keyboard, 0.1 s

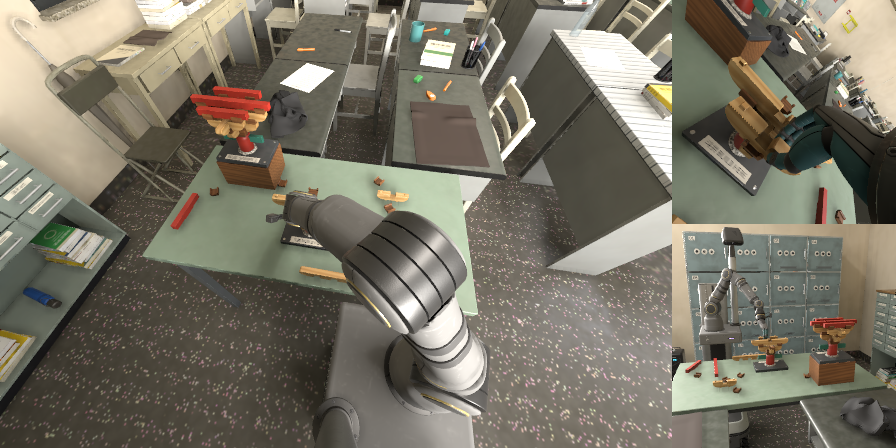R -74 588 406, -1 100 1, 13 -1 99, 15, tips 13 25 105, 18 52 105, 3 52 105. Base. Head 10 57. Camera 763, 0 84 55, 100 0 0

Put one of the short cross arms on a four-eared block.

> x15
